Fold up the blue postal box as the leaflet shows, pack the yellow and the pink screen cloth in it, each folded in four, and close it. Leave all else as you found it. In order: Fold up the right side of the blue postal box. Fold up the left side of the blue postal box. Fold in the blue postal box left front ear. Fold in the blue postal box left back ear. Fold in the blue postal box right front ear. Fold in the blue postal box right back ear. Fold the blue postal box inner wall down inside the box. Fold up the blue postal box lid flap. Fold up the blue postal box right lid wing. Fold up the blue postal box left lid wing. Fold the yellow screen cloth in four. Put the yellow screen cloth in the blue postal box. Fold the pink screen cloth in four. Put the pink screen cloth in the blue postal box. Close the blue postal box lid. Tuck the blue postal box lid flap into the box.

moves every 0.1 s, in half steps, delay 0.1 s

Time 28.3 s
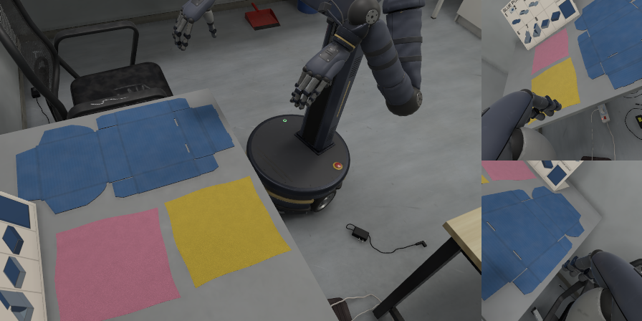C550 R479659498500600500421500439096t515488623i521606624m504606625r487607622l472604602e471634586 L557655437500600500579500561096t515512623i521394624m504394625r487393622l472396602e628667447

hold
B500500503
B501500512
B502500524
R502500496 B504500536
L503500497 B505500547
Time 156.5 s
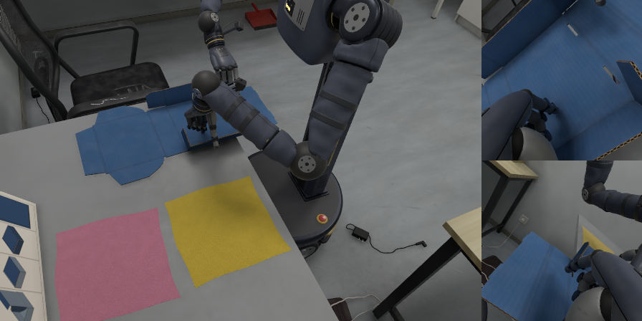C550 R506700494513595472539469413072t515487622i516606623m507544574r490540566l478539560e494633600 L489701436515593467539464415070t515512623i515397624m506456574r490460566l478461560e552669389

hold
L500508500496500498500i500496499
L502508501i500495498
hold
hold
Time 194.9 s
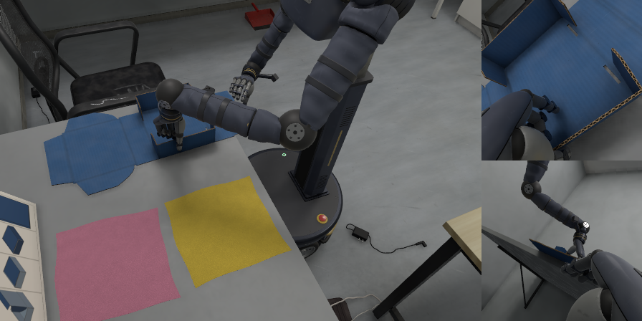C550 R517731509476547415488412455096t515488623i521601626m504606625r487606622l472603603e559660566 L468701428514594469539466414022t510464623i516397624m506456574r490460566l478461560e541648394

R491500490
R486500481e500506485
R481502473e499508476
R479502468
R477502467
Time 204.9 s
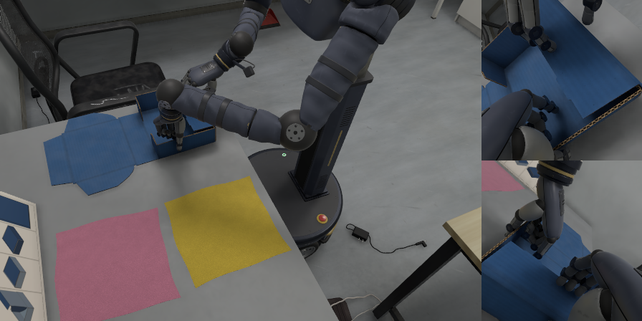C550 R479691462477597489414474457048t515516624i521578625m504580626r488578621l473580609e524664557 L468701428514594469539466414022t509464623i515397624m506456574r490460566l478461560e541649394

R496518500503500493500
R496518500502500494500m500501501
R497520501502500494500
R497520501503500493500m500500501
R499520502503500493500i499500501m500499501
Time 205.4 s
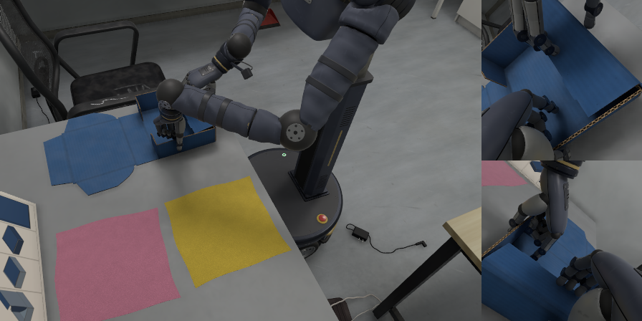C550 R479694462481598490413478456048t515516624i521578625m504581626r488578621l473580609e524664557 L468701428514594469539466414022t509464623i515397624m506456574r490460566l478461560e541649394

R499518502505500493500m500498501
R499518502505500493500
R499518502503500493500i500499500m500497501
R499518502i500499500m500497501
Rm500496500
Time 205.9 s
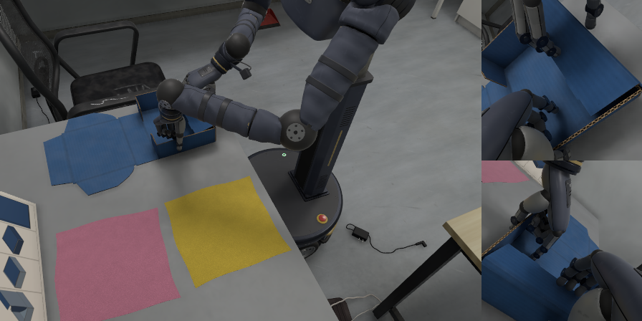C550 R479694462483598491412480457048t515516624i521578626m504580626r488578621l473580609e524664556 L468701428514594469539466414022t509464623i515397624m506456574r490460566l478461560e541648394

Rm500496500
Ri500499499m500495500
L502514496497500497500
Rm500494500 L503510497499500497500
Ri500499500 L503504497504498502500
L504496500509498504500
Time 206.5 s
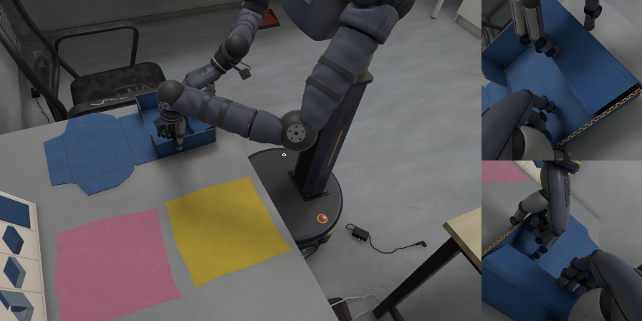C550 R479694462483598491412480456047t515516624i521577625m504579625r488578621l473580609e523664556 L469701428513595471539468414022t510463623i514396624m506456574r490460566l478461560e543649393

Rm500495501 L504490500515500506500
L504488500518500509500
Ri500500501 L504494500517500507500
Ri501501501 L502498501509500504500
Rm501494501
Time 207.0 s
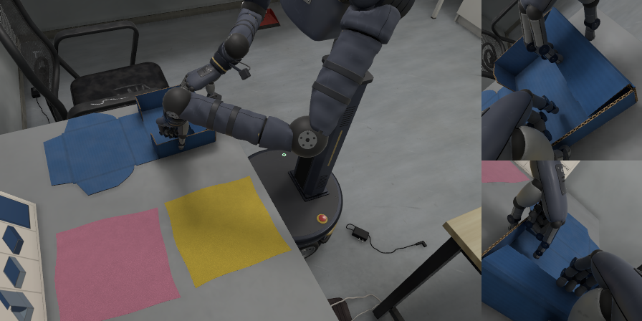C550 R479694462483598491412481456046t515516624i521576626m504578625r488578621l473580609e523664556 L470699428507598484541483410021t510463623i515396624m506456574r490460566l478461560e549650391

L498502499
hold
R500500500500500500500 L500500500
Ri499500499
Rm500496500
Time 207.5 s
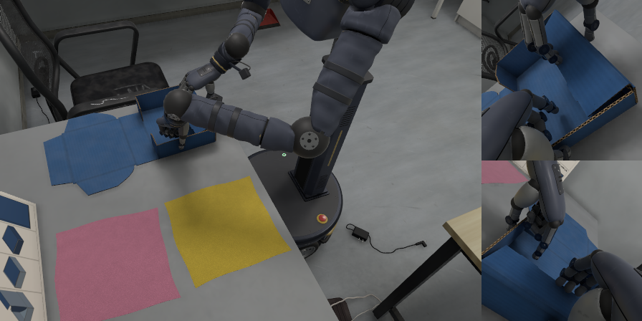C550 R478694462482598491412479457046t515515624i521577625m505575626r488578621l473580609e523664556 L470699428507599485541483410022t510463623i515396624m506456574r490460566l478461560e549650391

R502506501t500502500
Rm499498499
R502504501t501503500
R500498500m499498499
R499490502501502498500m500499499
R499478502501504498500
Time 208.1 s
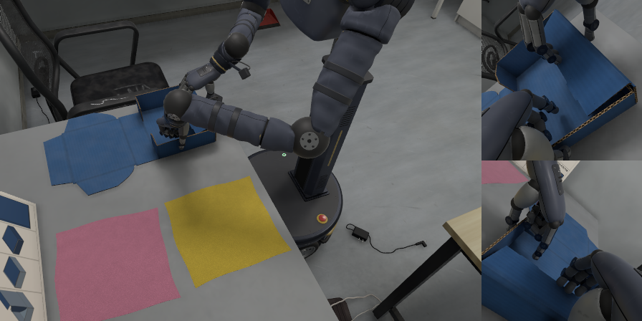C550 R478693462482598491412480457047t515515624i521577625m504576626r488578621l473580609e523664556 L470699428507599485541483410022t510463623i515396624m506456574r490460566l478461560e549650391

R497470501501506498500t501504500
R496472505501506498500
R496478509501508498500t500503500m500501500
R493484517501510498500t500501500
R490488524501512498500t499499500m500502501
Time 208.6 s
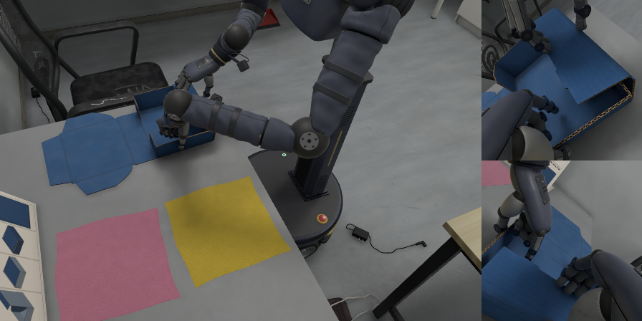C550 R477686464483598493409482462043t516518625i521577625m504575625r488578621l473580609e523665553 L470699428507599485541483410022t510463623i515396624m506456574r490460566l478461560e549650391

R486492533501514498500t499498500m500502501
R484494539501514498500
R484498539501512498500
R485500537501510498500
R485500537500508500500
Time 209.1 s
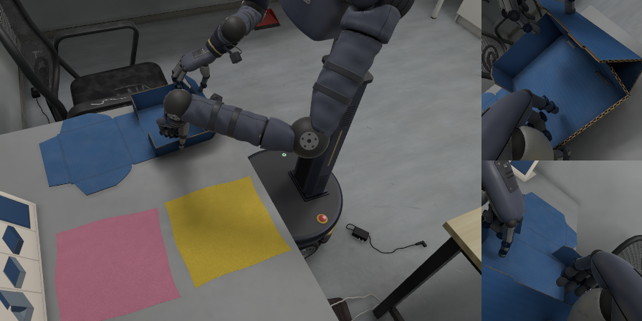C550 R474684473485599495405484474046t515516625i521577625m504577626r488578621l473580609e524664558 L470699428507599485541483410021t510463623i515396624m506456574r490460566l478461560e549650391

R484502539500508500500
R483502541500508500500
R482502540500506500500
R482506538500506500500
R486506535500508500500
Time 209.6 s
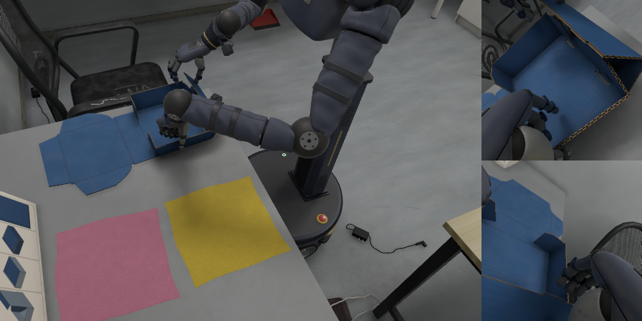C550 R469685484485599496403484480046t515516625i521577625m504577626r488578621l473580609e524661567 L470699428507599485541483410021t510463623i515396624m506456574r490460566l478461560e549650391

R489506528500508500500
R491508522500506500500 L500500500
R494514515500504500500
R495522511
R497530507
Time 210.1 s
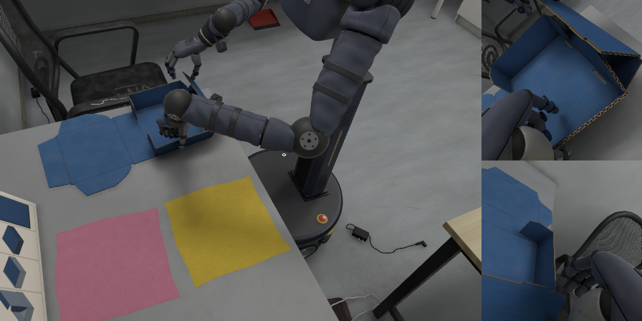C550 R466688491485599497402484486046t515516625i521577625m504577626r488578621l473580609e525659571 L470699428507599485541483410021t510463623i515396624m506456574r490460566l478461560e549650391

R497532503
R498524499t501500500
R500516500
R501510498i500500501
R502504496
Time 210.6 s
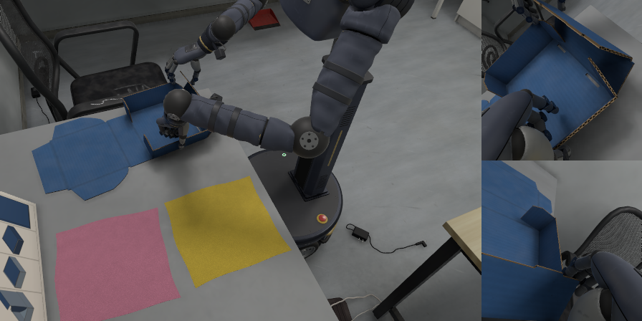C550 R466694491484599497402484486047t515516625i521578625m504577626r488578621l473580609e526659572 L470699428507599485541483410021t510463623i515396624m506456574r490460566l478461560e549650391

R505498493t500501500
R506498491i500498500
R505496489
R505496489
R505496489m501501499
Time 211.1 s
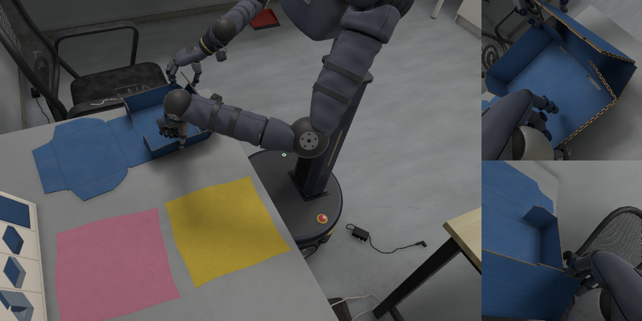C550 R467694489484599497402484486047t515516625i521578626m504577626r488578621l473580609e527660570 L470699428507599485541483410022t510463623i515396624m506456574r490460566l478461560e549650391

R504498491
R503498493
Ri500499499
R501498498
Ri500499499
